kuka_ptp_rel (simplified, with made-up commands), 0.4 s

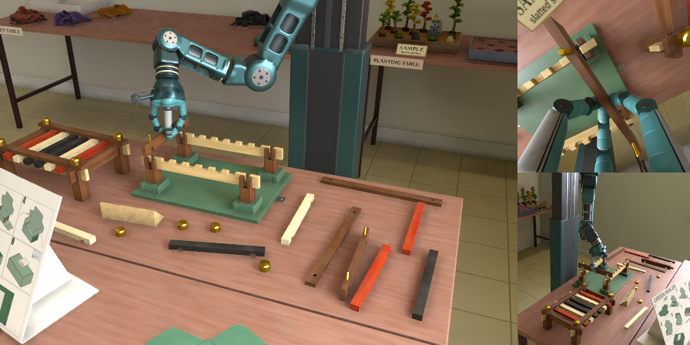R joints 58 21 97 40 -109 108, 354 -321 885, 0 -7 -100, -87 -50 4, 8, tips 0 -10 150, 15 9 152, -8 5 149. Torso joints 696. Base. Camera 1479 405 1466, -82 -33 -47, -38 93 0

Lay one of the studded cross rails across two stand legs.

PTP_REL {A1 -0.33, A2 -0.90, A3 0.49, A4 -0.81, A5 1.06, A6 -0.63}
GRIP(0.0)
